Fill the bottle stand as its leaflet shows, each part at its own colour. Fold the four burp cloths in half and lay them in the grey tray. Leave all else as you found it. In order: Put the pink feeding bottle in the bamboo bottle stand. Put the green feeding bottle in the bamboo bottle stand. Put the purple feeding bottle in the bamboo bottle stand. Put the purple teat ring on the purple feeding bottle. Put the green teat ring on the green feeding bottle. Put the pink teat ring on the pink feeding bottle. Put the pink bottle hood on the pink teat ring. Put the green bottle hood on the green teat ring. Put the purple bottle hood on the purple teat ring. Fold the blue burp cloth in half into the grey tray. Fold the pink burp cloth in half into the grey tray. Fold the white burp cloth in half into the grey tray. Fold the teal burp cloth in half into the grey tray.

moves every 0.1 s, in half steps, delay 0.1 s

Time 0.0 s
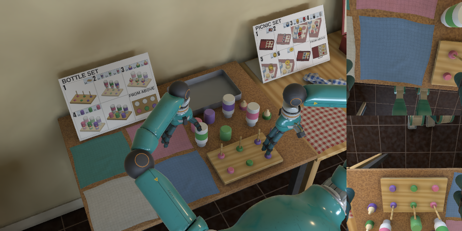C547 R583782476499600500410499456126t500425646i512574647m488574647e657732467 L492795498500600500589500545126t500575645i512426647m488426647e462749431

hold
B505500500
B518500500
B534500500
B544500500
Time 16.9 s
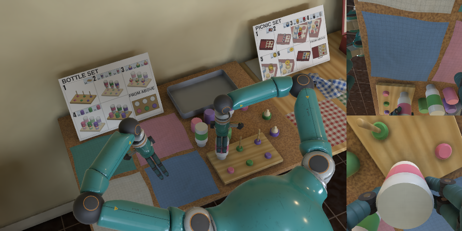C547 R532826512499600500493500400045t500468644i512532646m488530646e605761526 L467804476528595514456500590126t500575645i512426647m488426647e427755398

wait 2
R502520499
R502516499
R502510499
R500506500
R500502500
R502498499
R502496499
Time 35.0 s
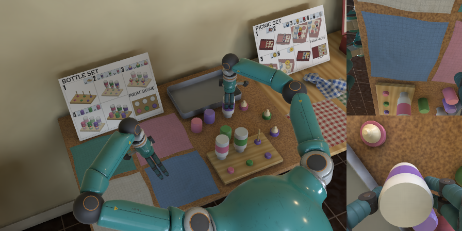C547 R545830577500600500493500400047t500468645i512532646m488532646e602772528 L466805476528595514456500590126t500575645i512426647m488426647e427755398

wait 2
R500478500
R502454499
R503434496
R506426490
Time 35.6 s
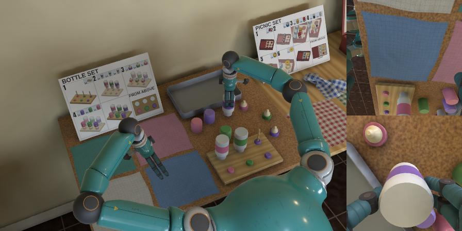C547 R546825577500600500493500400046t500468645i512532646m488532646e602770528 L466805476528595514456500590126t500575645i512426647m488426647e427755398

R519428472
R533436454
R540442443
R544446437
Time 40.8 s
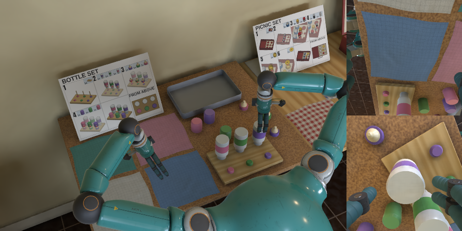C547 R574813531500600500494500400071t500455645i512544646m488544646e647760514 L466804476528595514456500590126t500575645i512426647m488426647e427755398

R550476540
R562492547
R567502551
R562508551
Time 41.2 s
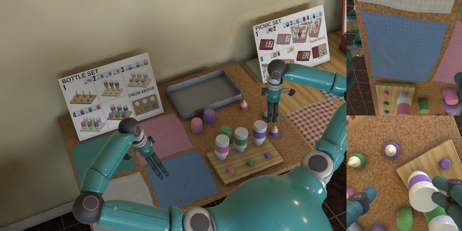C547 R586808540500600500493500400071t500455645i512544646m488544646e653760510 L467805476528595514456500590126t500575645i512426647m488426647e427755398

R546528537e520504485
R527552522
R512566510500500500500
R504574503
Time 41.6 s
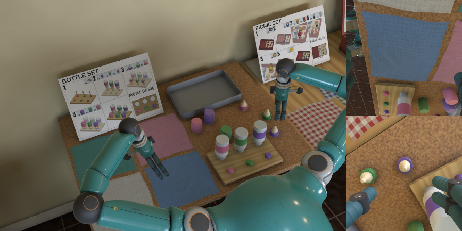C547 R595816547500600500493500400071t500455645i512544646m488544646e657762507 L466804476528595514456500590126t500575645i512426647m488426647e427755398

R500570500
R499562498
R500550500
R500538500
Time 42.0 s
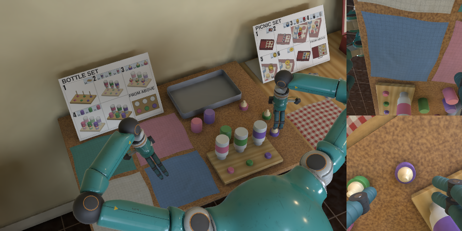C547 R595831547500600500493500400071t500455645i512544646m488544646e658765507 L466805476528595514456500590126t500575645i512426647m488426647e427755398

R500522500
hold
hold
hold
R499518498t500505500i500495500m500495500
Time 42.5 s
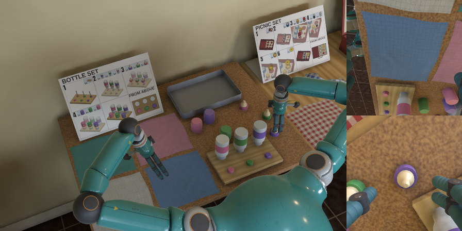C547 R595835547500600500493500400071t500455645i512544646m488544646e658766508 L466804476528595514456500590126t500575645i512426647m488426647e427755398

R499536498
R499542498t500505500i500495500m500495500
R497540499t500505500i500495500m500495500
R500536500t500503500i500498500m500498500
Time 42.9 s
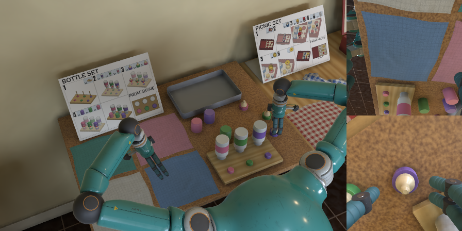C547 R595841547500600500493500400063t500459645i512539646m488540646e658768509 L467805476528595514456500590126t500575645i512426647m488426647e427755398

R500530500t500511498i500492499m500491499
R500522500t500504500i500497500m500497500e496496502
R500516500t500513498i500489499m500489499e496496502
R499508498t500496501i500502501m500502501
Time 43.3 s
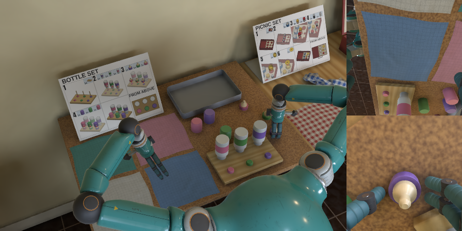C547 R595848546500600500493500400048t500468645i512533646m488533646e657769510 L467805476528595514456500590126t500575645i512426647m488426647e427755398

hold
hold
Rm500505500
Rt500505500i500496500m500496500
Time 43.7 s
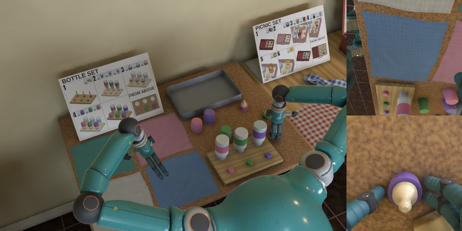C547 R595849546500600500493500400052t500464646i512534647m488532647e656769510 L466804476528595514456500590126t500575645i512426647m488426647e427755398

Rt500505500i500495500
Rt500505500i500495500
Rt500505500i500495500m500495500
Rt500505500i500495500m500495500
